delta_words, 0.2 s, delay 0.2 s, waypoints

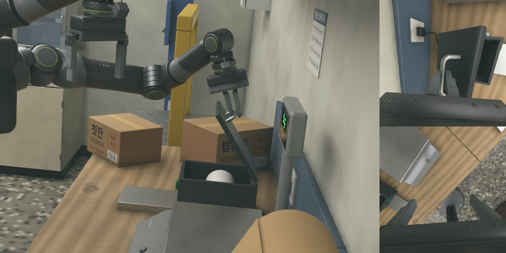R -178 245 1324, 0 100 0, -74 0 -67, 110. L 165 403 1747, 32 95 -6, -95 32 6, 10. Camera 701, 2 25 97, 100 -9 0

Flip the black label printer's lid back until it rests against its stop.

R right 1 up 1 L right 70 up 15 ccw 1 tipleft 2 close 10
